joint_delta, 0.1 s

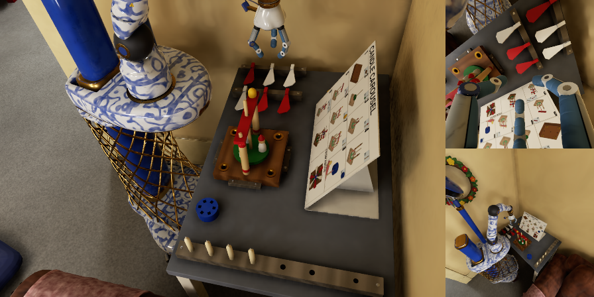R joints -4 16 37 116 -13 52 1, 374 226 1032, 0 -1 -100, 69 73 0, 50, tips 0 -33 147, 28 16 147, -29 17 146. Torso joints 580. Base. Camera 821 -599 1694, -43 49 -75, 84 52 -14

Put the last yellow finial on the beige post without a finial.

Rt500499500i500500500m499500500 B496507500
